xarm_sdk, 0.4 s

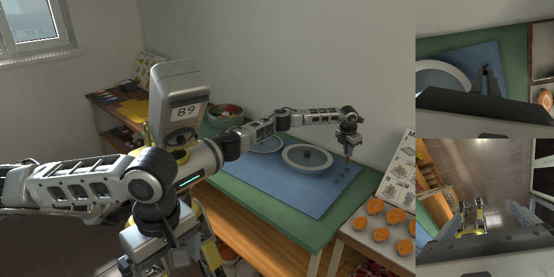R 387 -254 1202, 0 0 -100, 0 -100 0, 110. L 249 797 920, 9 23 -97, 93 -37 0, 10. Base. Camera 680 -396 1641, -67 56 -49, 66 75 -4
right.set_servo_cartesian([386.5, -253.7, 1201.9, -180.0, 0.0, 0.0])
right.set_gripper_position(850)
left.set_servo_cartesian([249.4, 796.6, 919.8, -179.8, -14.1, 68.5])
left.set_gripper_position(79)
base.move(0.0, 0.0, 0.0)

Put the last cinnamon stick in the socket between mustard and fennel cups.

right.set_servo_cartesian([386.0, -253.8, 1202.1, -180.0, 0.0, 0.0])
left.set_servo_cartesian([166.0, 783.5, 963.8, -180.2, -14.0, 63.0])
left.set_gripper_position(49)
base.move(-0.2, 0.0, 0.0)
